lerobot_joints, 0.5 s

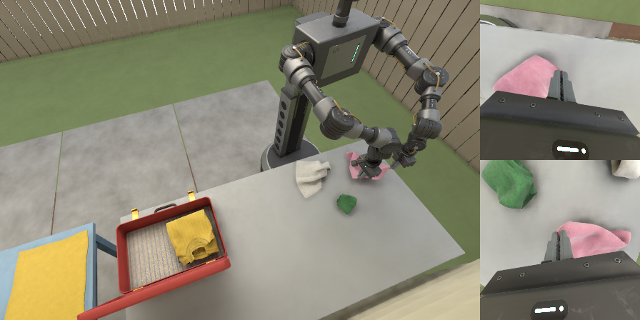R joints 83 9 -105 71 -72 -2 70, 573 -110 98, 0 0 -100, -99 14 0, 4. L joints 82 2 -107 55 -71 3 40, 605 88 90, 0 0 -100, 97 -26 0, 3. Torso joints 805. Base. Camera 855 -908 1146, -52 24 -82, 46 89 -3
{"right_j1.pos": 82.7, "right_j2.pos": 9.5, "right_j3.pos": -104.7, "right_j4.pos": 70.6, "right_j5.pos": -72.5, "right_j6.pos": -1.6, "right_j7.pos": 69.9, "right_grip.pos": 3, "left_j1.pos": 82.2, "left_j2.pos": 1.9, "left_j3.pos": -107.2, "left_j4.pos": 54.8, "left_j5.pos": -71.2, "left_j6.pos": 3.2, "left_j7.pos": 39.9, "left_grip.pos": 2, "t1.pos": 804.7, "forward.pos": 0.0, "left.pos": 0.0, "turn_left.pos": 0.0}

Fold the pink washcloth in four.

{"right_j1.pos": 93.9, "right_j2.pos": 10.0, "right_j3.pos": -110.6, "right_j4.pos": 83.8, "right_j5.pos": -70.5, "right_j6.pos": 6.2, "right_j7.pos": 82.7, "right_grip.pos": 1, "left_j1.pos": 93.6, "left_j2.pos": 9.2, "left_j3.pos": -111.7, "left_j4.pos": 76.0, "left_j5.pos": -70.1, "left_j6.pos": 8.5, "left_j7.pos": 57.2, "left_grip.pos": 1, "t1.pos": 804.1, "forward.pos": 0.0, "left.pos": 0.0, "turn_left.pos": 0.0}
